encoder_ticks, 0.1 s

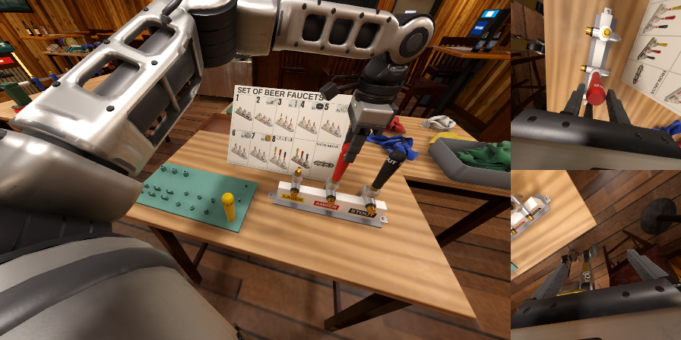R joints 120 61 -90 106 113 -111 50, 377 -282 311, 0 0 -100, 0 -100 0, 110. L joints 116 13 -112 73 119 -84 161, 503 51 220, 0 0 -100, 95 30 0, 40. Torso joints 456. Base. Head 34 42. Camera 109 47 456, 61 42 -67, 57 -82 0
3415,2742,1024,3259,3328,790,2613,110,3364,2198,777,2878,3398,1094,3881,40,456,0,0,2048,2440,2527

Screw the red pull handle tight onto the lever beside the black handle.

3415,2742,1024,3259,3328,790,2613,110,3363,2198,777,2878,3397,1095,3882,0,456,0,0,2048,2439,2526
